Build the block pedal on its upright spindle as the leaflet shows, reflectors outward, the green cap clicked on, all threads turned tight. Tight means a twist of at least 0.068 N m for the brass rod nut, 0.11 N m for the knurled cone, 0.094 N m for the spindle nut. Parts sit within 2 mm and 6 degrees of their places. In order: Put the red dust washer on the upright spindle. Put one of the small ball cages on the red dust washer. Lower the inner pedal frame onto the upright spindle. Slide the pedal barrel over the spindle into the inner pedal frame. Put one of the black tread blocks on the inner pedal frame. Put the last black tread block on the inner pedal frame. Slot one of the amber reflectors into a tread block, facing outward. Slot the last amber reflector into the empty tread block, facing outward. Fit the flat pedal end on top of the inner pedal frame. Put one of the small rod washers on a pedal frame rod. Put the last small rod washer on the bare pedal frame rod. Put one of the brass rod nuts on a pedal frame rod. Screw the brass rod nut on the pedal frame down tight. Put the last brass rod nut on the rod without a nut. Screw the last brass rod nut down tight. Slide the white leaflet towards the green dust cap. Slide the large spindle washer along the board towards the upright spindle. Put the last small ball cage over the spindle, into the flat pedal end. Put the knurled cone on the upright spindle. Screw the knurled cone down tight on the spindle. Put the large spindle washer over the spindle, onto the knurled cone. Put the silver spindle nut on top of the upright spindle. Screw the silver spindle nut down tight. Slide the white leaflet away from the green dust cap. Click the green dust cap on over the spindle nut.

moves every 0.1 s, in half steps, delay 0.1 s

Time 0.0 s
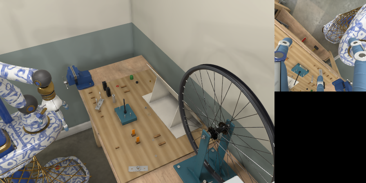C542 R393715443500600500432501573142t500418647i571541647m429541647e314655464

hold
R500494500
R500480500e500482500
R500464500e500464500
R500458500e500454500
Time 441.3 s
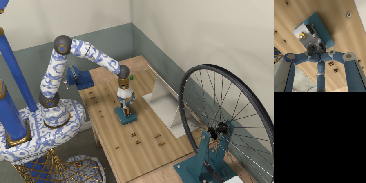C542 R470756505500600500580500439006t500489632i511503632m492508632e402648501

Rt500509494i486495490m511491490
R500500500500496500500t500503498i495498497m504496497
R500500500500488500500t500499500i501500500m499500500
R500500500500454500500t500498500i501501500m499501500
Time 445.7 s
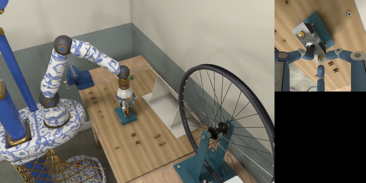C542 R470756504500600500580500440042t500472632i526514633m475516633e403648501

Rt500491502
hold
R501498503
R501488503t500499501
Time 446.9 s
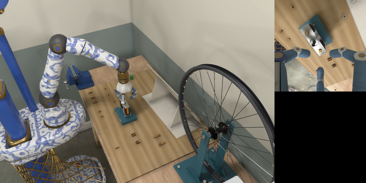C542 R470744505500600500580500440050t500467634i529516634m472517633e397646499

hold
hold
hold
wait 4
B502504500
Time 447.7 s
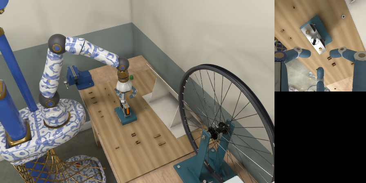C542 R470743505500600500580500440050t500467634i529516634m472517633e397646499

B506516502
R501502503 B511530503
B515540504
B516542505
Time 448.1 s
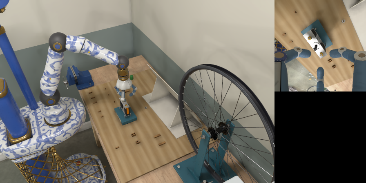C542 R469743515500600500580500440050t500467634i529516634m471517633e396646511

B513536504
B508523502
hold
hold
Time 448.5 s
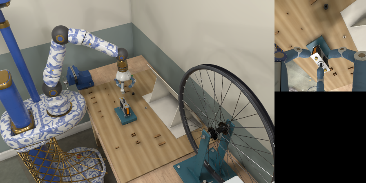C542 R468743530500600500581500441050t500467634i529516634m471517633e395646522

hold
hold
R509498521495492493500
R521498542490482485500
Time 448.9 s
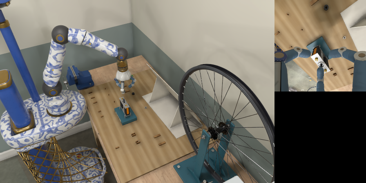C542 R468743530500600500581500441050t500467634i529516634m471517633e395646523

R531498570484470478500
R541498589478462473500
R547498599472460472500
R548498602468458470500
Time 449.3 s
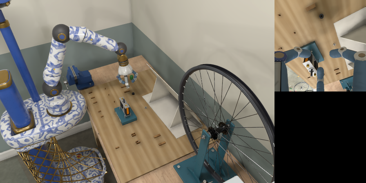C542 R475743542515598491589483459050t500467634i529516634m471517633e395647528

R549498605466458471500
R549496605463458472500
R549496605459460474500
R550498603458462476500
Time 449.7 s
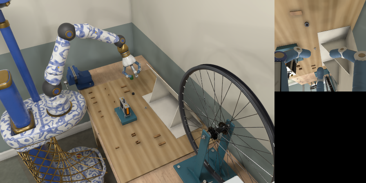C542 R485742563538589476591459493050t500467634i529516634m471517633e397652543

R550498603456464477500
R552500599455468479500
R560504583460472481500
R569508554467478485500
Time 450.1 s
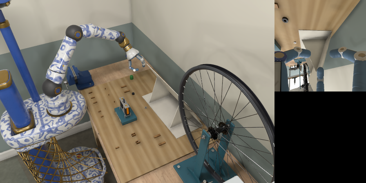C542 R496742585558572463581450530050t500467634i529516634m471517633e401665561

R565514491481488490500
R558520436
R548518412499498497500
R537516420
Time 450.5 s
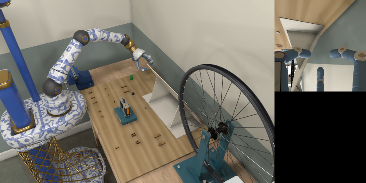C542 R510744585567562458574450545050t500467634i529516634m471517633e407675567

R526512441
R518508457
R508504480
R504500493
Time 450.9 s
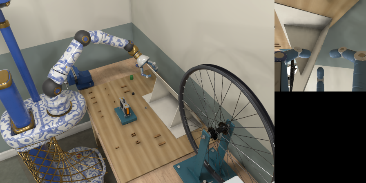C542 R516747572567561459574450546050t500467634i529516634m471517633e409673563

hold
hold
R506508492
R515516485
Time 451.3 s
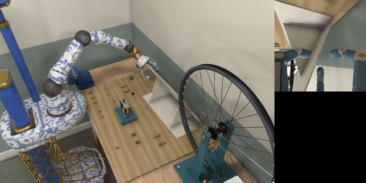C542 R516747571567561459574450546050t500467634i529516634m471517633e410673563

R521520482
R521520482
R518518482
R515514485
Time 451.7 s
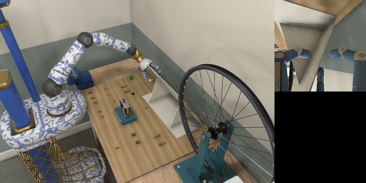C542 R521752567567561458574450545050t500467634i529516634m471517633e413677562

R508508493
hold
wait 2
Rt500505499i496498499m505497499
hold
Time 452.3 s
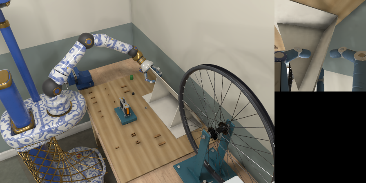C542 R522753566567561459574450546050t500467634i529516634m471517633e414677562

hold
Ri496498499m504497499
Ri495497500m504497500
Rt500502500m504497500
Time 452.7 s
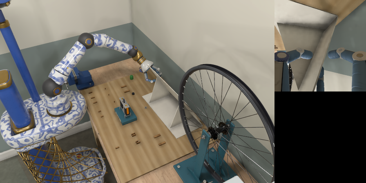C542 R522753566567561459574450546039t500472633i524514633m477513632e414677562

Rt500506500i495498500m504498500
Ri495497500m504498500
Ri495497500m504498500
Rt500503500i495497500m504498500
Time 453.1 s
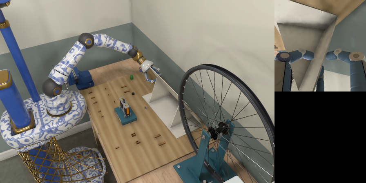C542 R522753566567561459574450546029t500477633i519511633m481511632e414677562

Rt500504500i495497500m504497500
Rt500504499i495497499m504497500
Rt500505499i495497499m504497500
Rt500504500i495497499m504498500
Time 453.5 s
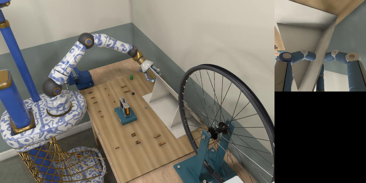C542 R522753566567561459574450546019t500481633i514508633m485508633e414677562

Rt500504500i495497500m505498500
Rt500504500i496497500m505498500
Rt500505500i496497500m504497500
Rt500505500i495497499m504497500
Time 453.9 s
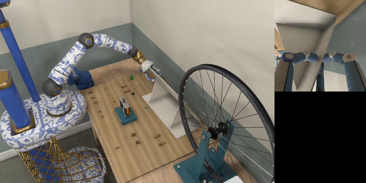C542 R522753566567561459574450546007t500487633i508505633m491505633e414677562

Rt500505500i496497499m505497500
Rt500502498i496497497m504498497
R501500498t500506494i491494491m509495491
R501500498t500510491i485491485m514491485
Ri485491485
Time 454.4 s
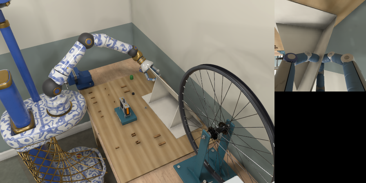C542 R522753566567561459574450546002t500489632i507504633m493504633e414677562

Rt500511492m514491487
Rt500511493i486490487
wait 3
R496488507
R493480517
R486480531500502500500
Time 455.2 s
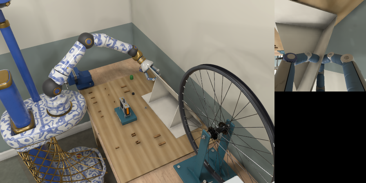C542 R522752567567561459574450546000t500489632i505504632m494504632e414677562

R480488542
R479494548500502500500t500511492
R479498548500504500500
R479500548
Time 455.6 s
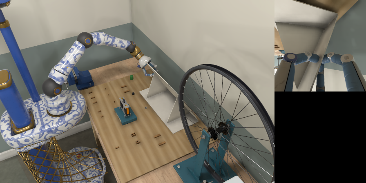C542 R518750576567561458574450544000t500489632i505504632m494504632e412678564

R479500548
R481498544498502499500
R481498540
R486500531
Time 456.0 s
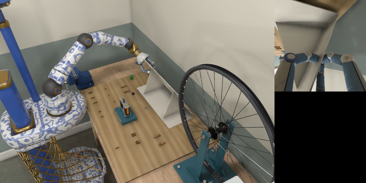C542 R514750585566561456575450543000t500489632i505504632m494504632e411681569

R491500522
R494500511
R498498504
hold
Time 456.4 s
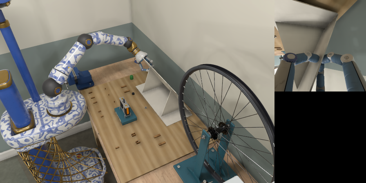C542 R512750589566561456575450543000t500489632i505504632m494504632e410683571

hold
R495500509
R490500519
R486498531499498502500
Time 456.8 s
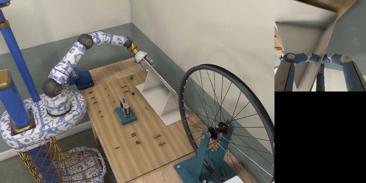C542 R511750590566561456575450543000t500489632i505504632m494504632e410683571

R482498538
R481498540500498500500
R482500543
R483498541
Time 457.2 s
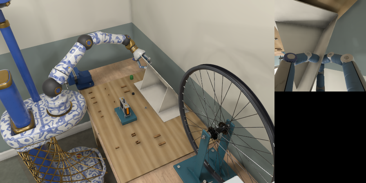C542 R507750599566561457575450544000t500489632i505504632m494504632e408687574

R484500539500498500500
R484506535
R485512528
R492514520
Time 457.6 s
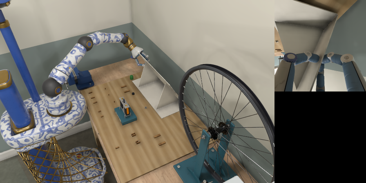C542 R504751606567561458574450544000t500489632i505504632m494504632e408690576

R496512512
R498508504
hold
hold
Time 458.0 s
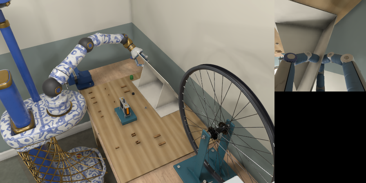C542 R504753608567561457574450545000t500489632i505504632m494504632e408693578

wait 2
Rt500506496i492495494m508495494
Rt500500499i499500500m501500500
Rt500499500i501500500m499500500
Rt500498500i501501500m498501500
Rt500498500i502501499m498501499
Rt500497499i502501499m498501499
Rt500492500i509505500m492505500
